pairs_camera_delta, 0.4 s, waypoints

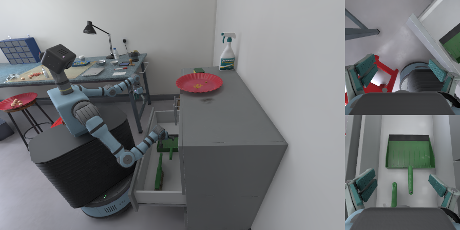R -61 183 1211, 10 37 92, 100 -4 -9, 120. L -296 -129 1537, 8 82 57, 66 39 -64, 120. Camera 1028, -8 -82 -57

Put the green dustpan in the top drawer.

R: position x=-1 y=-2 z=-1 rotation rx=+0.3 ry=-0.5 rz=+0.1 | L: position x=+0 y=+0 z=+0
